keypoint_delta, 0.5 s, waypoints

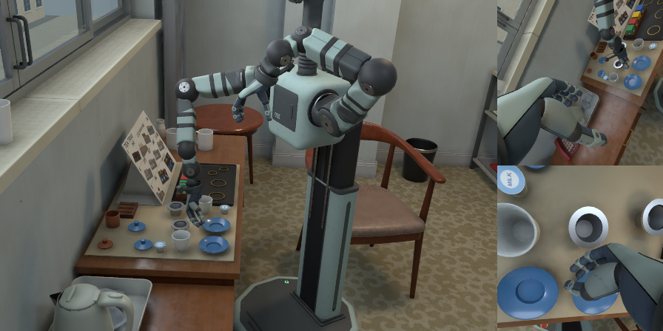R -135 988 1611, 52 67 -52, -47 74 48, 14, tips 13 26 104, 20 52 105, 5 52 105, -8 34 56. L 37 478 1351, 16 98 -6, 92 -18 -35, 70, tips 13 2 105, 17 -81 105, 3 -81 105, -11 -81 102. Base. Camera 1678, 2 42 91, 100 -4 0

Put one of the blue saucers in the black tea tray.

R502522476496502501500495496t500500500i500500500m500500500r500500500 L500500500505499498497501501t500501500i500500500m500500500r500500500 B500500500
